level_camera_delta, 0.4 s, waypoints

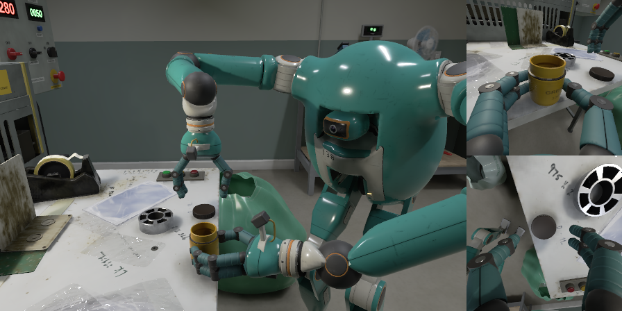R -73 320 657, 0 100 -1, -99 0 12, 79, tips 0 -49 146, 12 47 147, -12 47 147. L -52 354 488, -92 14 38, 38 -1 93, 45, tips 0 34 145, 12 -28 146, -12 -28 146. Camera 381, 0 33 94, 100 1 0

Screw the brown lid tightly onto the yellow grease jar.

R501531500500500500501t500500500i500500500m500500500 L500500500500500500485t500473491i500521494m500522494
